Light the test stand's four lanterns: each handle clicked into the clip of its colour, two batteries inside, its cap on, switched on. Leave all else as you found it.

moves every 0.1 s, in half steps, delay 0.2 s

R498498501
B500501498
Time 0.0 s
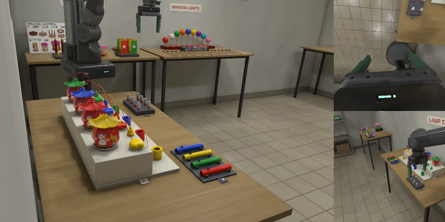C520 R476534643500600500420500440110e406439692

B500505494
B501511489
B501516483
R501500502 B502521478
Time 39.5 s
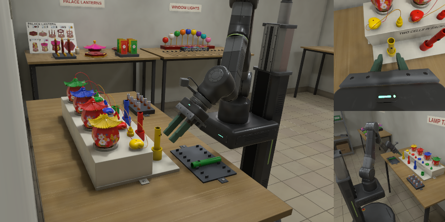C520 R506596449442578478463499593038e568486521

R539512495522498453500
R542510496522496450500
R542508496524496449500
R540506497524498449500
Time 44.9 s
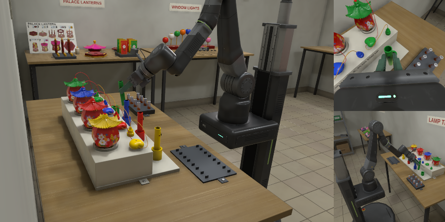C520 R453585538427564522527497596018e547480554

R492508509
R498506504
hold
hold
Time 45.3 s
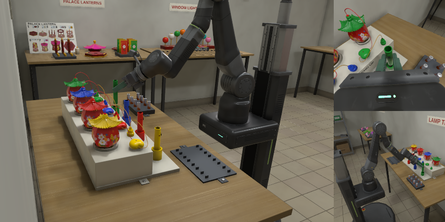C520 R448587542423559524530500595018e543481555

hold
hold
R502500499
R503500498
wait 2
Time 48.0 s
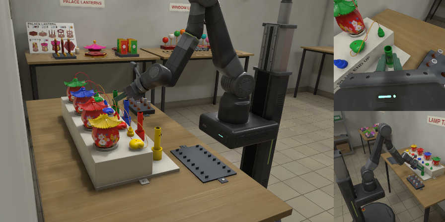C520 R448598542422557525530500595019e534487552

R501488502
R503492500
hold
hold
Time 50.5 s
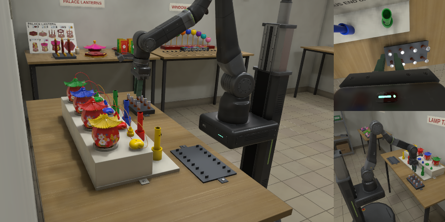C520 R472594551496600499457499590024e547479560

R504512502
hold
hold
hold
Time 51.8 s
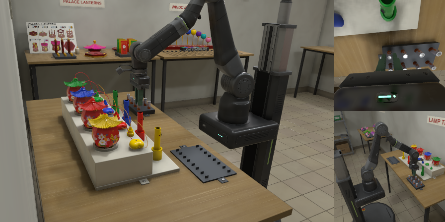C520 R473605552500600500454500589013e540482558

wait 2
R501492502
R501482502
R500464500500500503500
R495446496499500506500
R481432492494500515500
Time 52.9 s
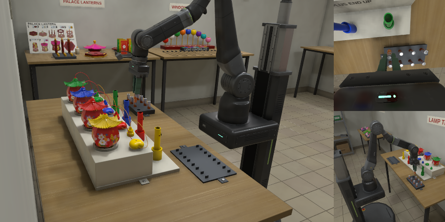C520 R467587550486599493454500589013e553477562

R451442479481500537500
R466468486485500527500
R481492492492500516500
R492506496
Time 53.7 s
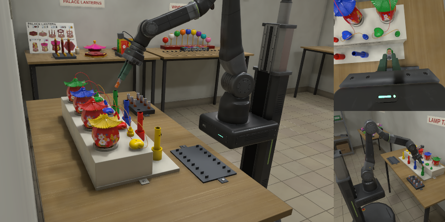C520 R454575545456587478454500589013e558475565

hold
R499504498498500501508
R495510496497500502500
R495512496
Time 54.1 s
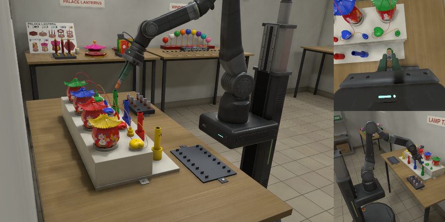C520 R454576545455587477454500589013e558475565

R496510498
R503504500
R507500502
R503498500506500488500
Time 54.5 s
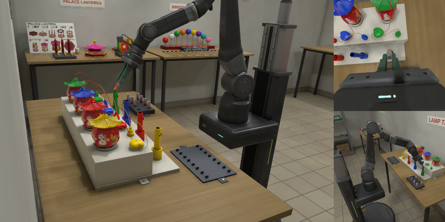C520 R453578544455586476454500589013e556476564

R495498496513500475500
R491500495517500469508
R491498495517500469500
R492498496517500469500
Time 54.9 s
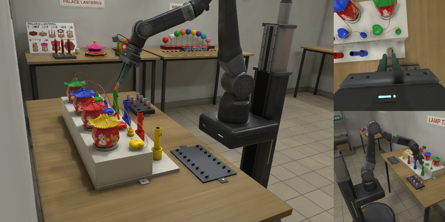C520 R452578544468593483455500589013e551478562

R492500496515500471500
R492502496515500471500
R494504495516500472500
R495504496509500483500
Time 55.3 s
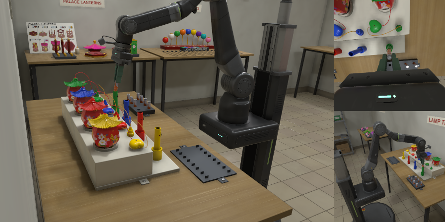C520 R450578543491599495455501589013e539483557

R499500498504500495500
hold
R503498500
hold
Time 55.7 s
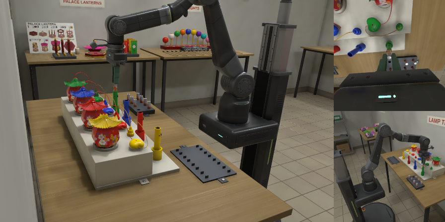C520 R449579542499600500455500589013e535485555

hold
R502510499
R500520500
R499528498
R500528500500500500511
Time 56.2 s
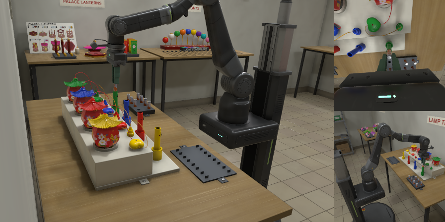C520 R449581542499600500455500589013e534486555

R500520500
R502510499
R503504500
hold
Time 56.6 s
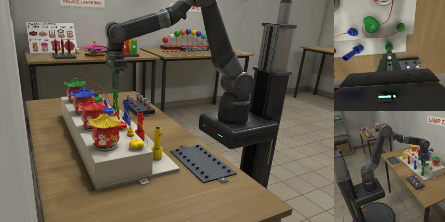C520 R449586542499600500455500589013e532487554

hold
hold
hold
hold
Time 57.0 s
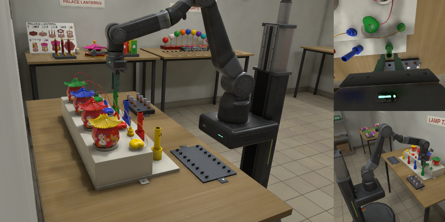C520 R449586542499600500455500589024e532487554

R503490500
R506484505
R520488520
R535498536
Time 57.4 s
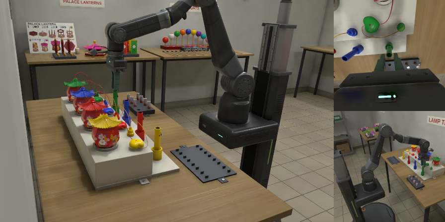C520 R449585542499600500455500589024e533486555

R550514555
R562530568
R562538568500500497500
R555538559
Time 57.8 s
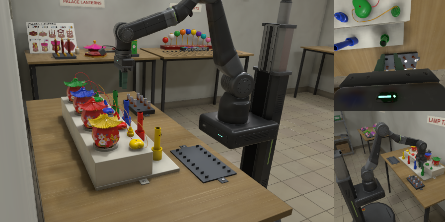C520 R457587551499600499455500589024e538483558

R536536538
R520528520
R508520507
R502512503
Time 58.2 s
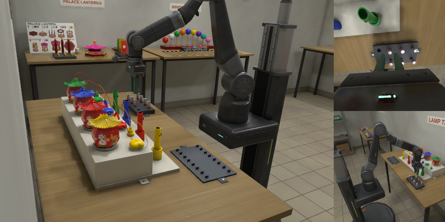C520 R468595562500600499455500589024e542481563

hold
hold
hold
R502514499
R502528499
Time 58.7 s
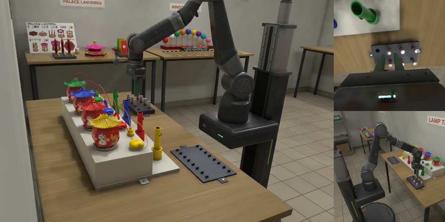C520 R468597562500600500455500589024e541482563

R502532499
R503528500500500500476
R503518500
R501508502
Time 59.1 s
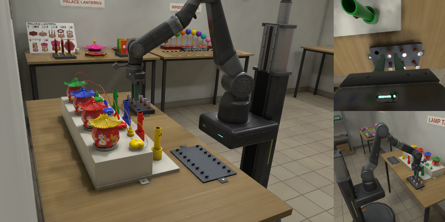C520 R468604562500600500455500589024e537483562

hold
hold
hold
hold
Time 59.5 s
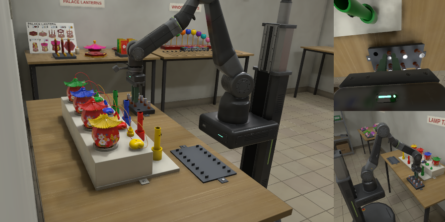C520 R468605562500600500455500589013e536484562

hold
R502492499
R502482499
R502464499500500503500
R498446494499500506500
R488432481493500513500
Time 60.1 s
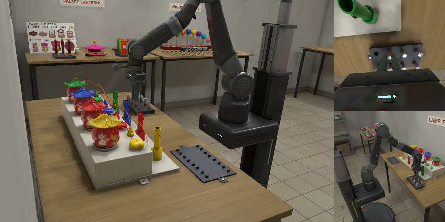C520 R467601562500600500455500589013e539483562

R477424467485500524500
R466422453481500535500
R462426444479500541500
R461434446479500541500
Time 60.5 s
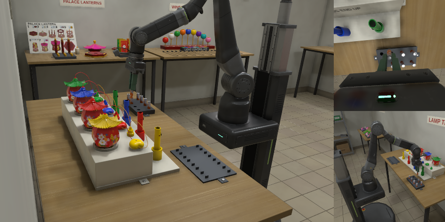C520 R462586556483598491455500589013e550478564

R466444453481500537500
R476468465485500527500
R487492483491500515500
R495506494
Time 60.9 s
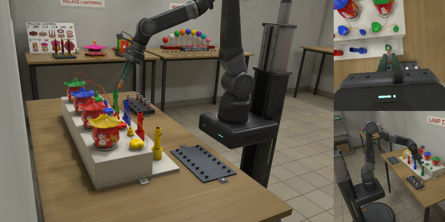C520 R455574546458588479455500589013e559475565

R499508498
R502506499
hold
hold
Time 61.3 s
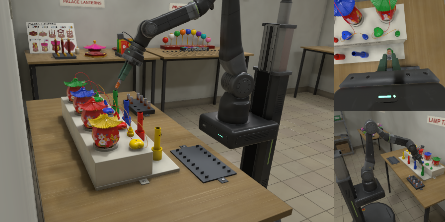C520 R454576545456587477455500589013e558475565

hold
R497504500500500503508
R496508498499500506500
R496510498
R498508497
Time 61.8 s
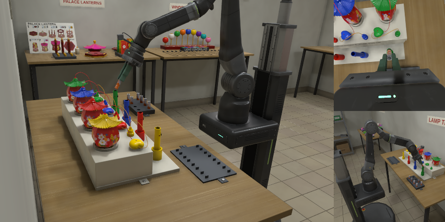C520 R453577544454586477455500589013e557475564

R500506500
R504502502502500499500
R503498500506500488508
R498496497512500476500
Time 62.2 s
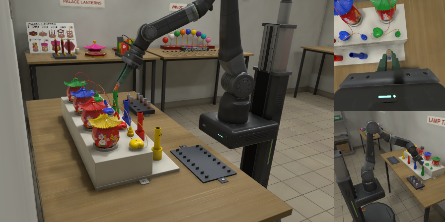C520 R453578544454586478455499589013e556476564

R492498496517500469500
R491500495517500469500
R492500496517500469500
R492500496517500469500
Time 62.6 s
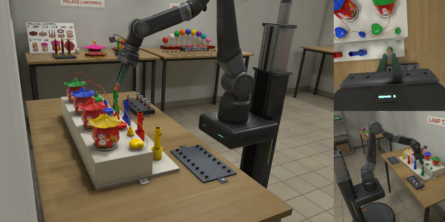C520 R451578544473595487455499589013e548479561

R492502496517500469500
R494504495515500473500
R496504495509500483500
hold
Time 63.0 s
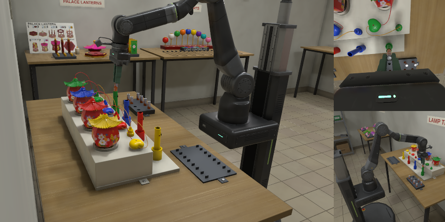C520 R449579543495600499454499589013e537484556

hold
hold
R500508500
R500520500
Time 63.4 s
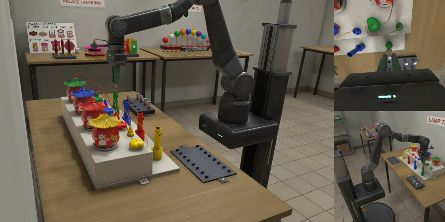C520 R449579542498600500454499589013e535485555

R500528500
R500526500500500503511
R500520500
R501512502500500500500
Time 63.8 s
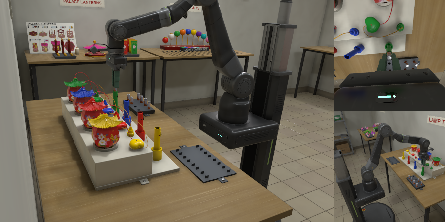C520 R449584542498600500454499589013e533486554

hold
hold
R502498499
hold
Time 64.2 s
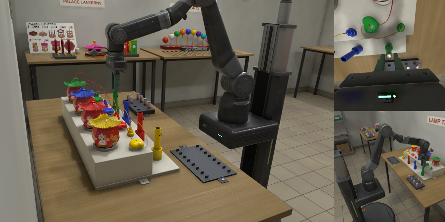C520 R449586542498600500454499589024e532487554

hold
R503498500
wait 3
R504490502
R512482506
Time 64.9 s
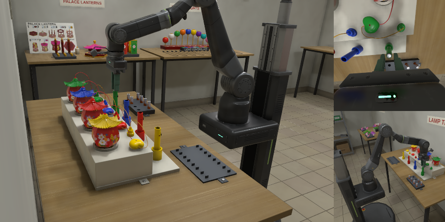C520 R449586542498600500454499589024e532487554

R538486516
R566498530
R591514543500500497500
R606528550
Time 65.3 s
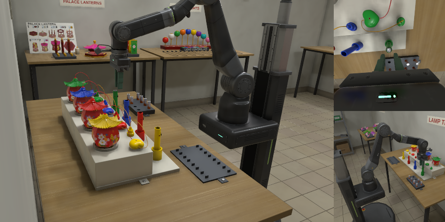C520 R456584546498600500454499589024e539483557

R608536548
R598536546
R571534534500500497500
R543532520
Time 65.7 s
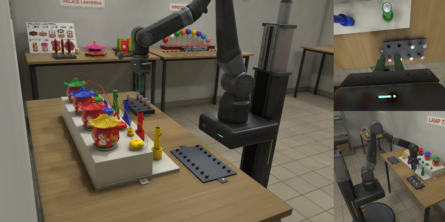C520 R478592556499600500454499589024e553477562

R519524508
R506514501
R500506500
R500502500
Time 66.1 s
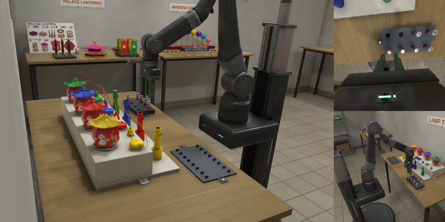C520 R484597558500600500454500589024e554477563

hold
hold
R502512499
R502526499
R500532500
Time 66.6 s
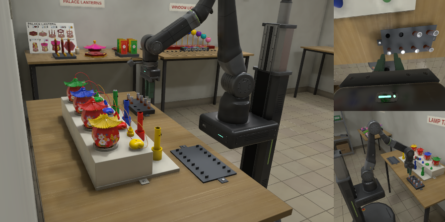C520 R484598558500600500454500589024e552477562

R501530502500500500476
R503520500
R503508500
hold
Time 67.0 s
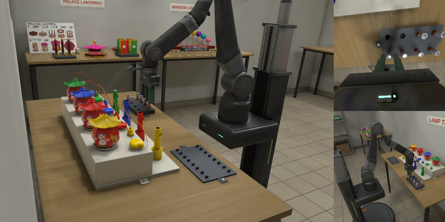C520 R484604558500600500454500589024e548479561

hold
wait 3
R500492500
R502482499
R500464497500500503500
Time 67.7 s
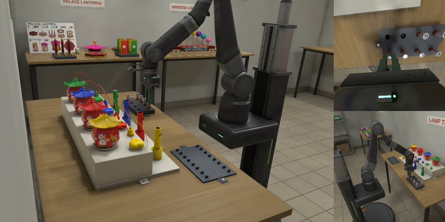C520 R484605558500600500454500589013e548479561

R499448488498500504500
R490438465493500510500
R484436439491500517500
R477440414487500525500
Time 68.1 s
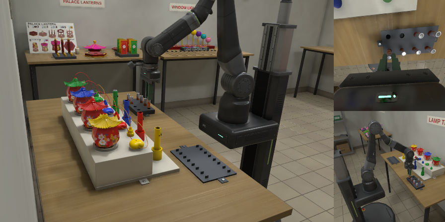C520 R483596556498600499454500589013e555476563

R472444398483500531500
R470446392482500532500
R468446393482500532500
R470452399483500531500
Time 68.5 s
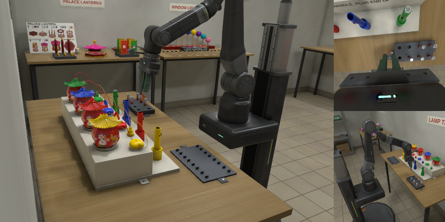C520 R478585540481598491455499589013e563474562

R475460411484500528500
R482480438487500520500
R492500466494500512500
R496510485
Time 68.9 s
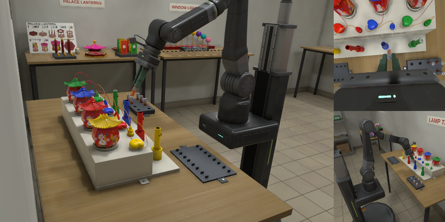C520 R471574517459589479455500589013e567474560

R498508497
hold
R501502502
hold
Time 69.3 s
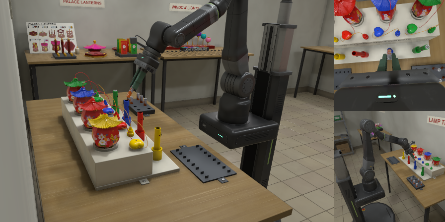C520 R470576513456587478455500589013e566474559

hold
R497504500498500504508
R496510498496500505500
R496510498
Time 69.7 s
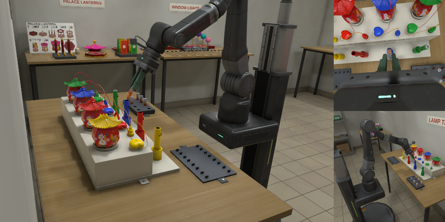C520 R470576513455587478455500589013e566474559

R496508498
R501504502
R504500505502500499500
R501498502507500490508
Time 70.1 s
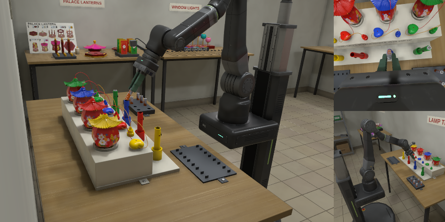C520 R469578513454586477455500589013e565475558

R495498496512500476500
R492500496517500469500
R492500496517500469500
R492498496517500469500
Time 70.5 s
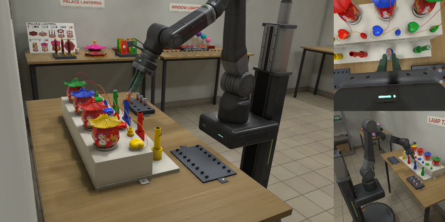C520 R468578513464592482455500589013e560476555

R491500495516500468500
R491502495516500468500
R492504496514500472500
R496504498509500483500
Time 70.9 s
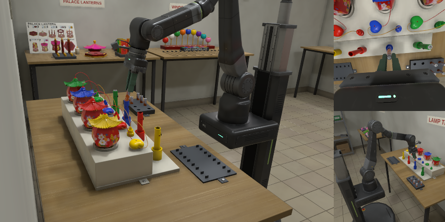C520 R467578512484598492455500589013e552479550

hold
hold
hold
R500510500
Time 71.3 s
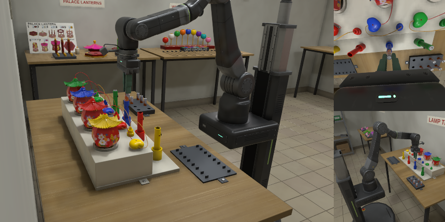C520 R465579511498600500455500589013e544483545

R500520500
R500528500
R500528500498500501511
R500522500
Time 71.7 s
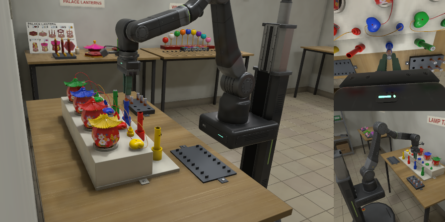C520 R465582511498600500455500589013e543484544

R501512502
hold
hold
hold
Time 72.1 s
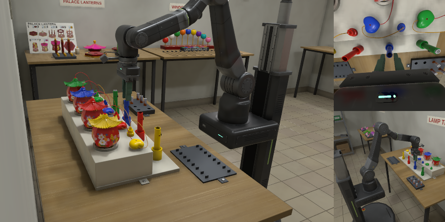C520 R465586511498600499455500589024e542485544

hold
hold
R502490503
R503482510
R507482532
